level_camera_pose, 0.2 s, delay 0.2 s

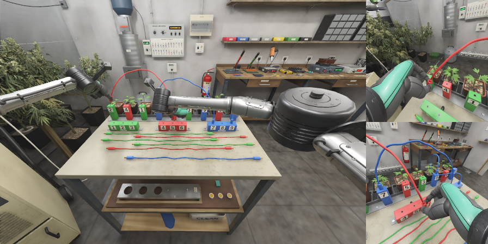R -46 315 500, -26 86 43, 76 -9 64, 1, tips 16 36 124, 16 58 126, 7 45 62, -10 43 56, -22 42 51. L -376 262 586, 17 86 48, 74 21 -64, 0, tips 15 -36 123, 16 -59 125, 6 -45 63, -10 -43 56, -22 -42 51. Base. Head 0 28. Camera 451, 0 58 81, 100 0 0
R488579375474586543576491564001t500500500i500500500m500500500r500500500l500500500 L406566396517586548574521436000t500500500i500500500m500500500r500500500l500500500 B500500500 E500500

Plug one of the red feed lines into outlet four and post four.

R481586385463572558585501553000t503527488i506473487 L407572409528573563584513448000t503476489i505524489r500500499
